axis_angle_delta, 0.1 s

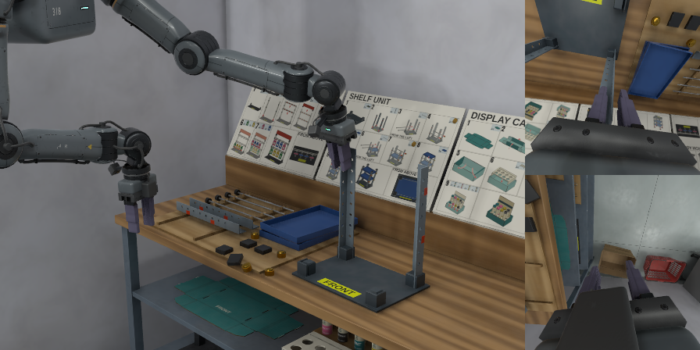R 211 35 139, 4 -1 -100, -29 -96 0, 48. L 688 225 268, 14 20 -97, -80 60 1, 22. Base. Camera 877 -1506 754, -21 93 -28, 98 22 -1

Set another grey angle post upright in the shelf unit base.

left position: 0.0 0.0 0.1; rotation: 0.68 0.72 0.13 0.1
base: 0.0 0.0 0.0
